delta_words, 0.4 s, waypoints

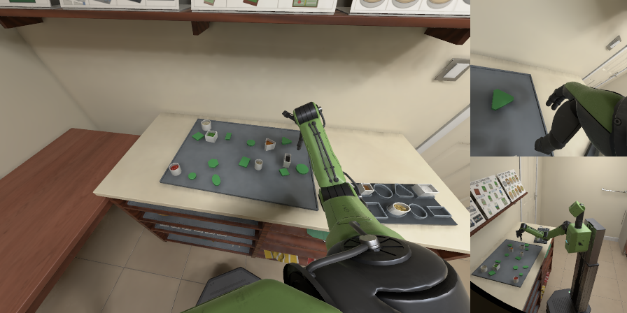R 321 495 523, 3 100 -4, 81 0 58, 68, tips 15 5 124, 24 88 125, 7 88 126, -10 40 66. Base. Head -18 48. Camera 592, 0 74 67, 100 0 0

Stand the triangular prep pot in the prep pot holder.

R right 0 tipaway 0 open 1t500499500i500500500r500500500 B507501595 E501500
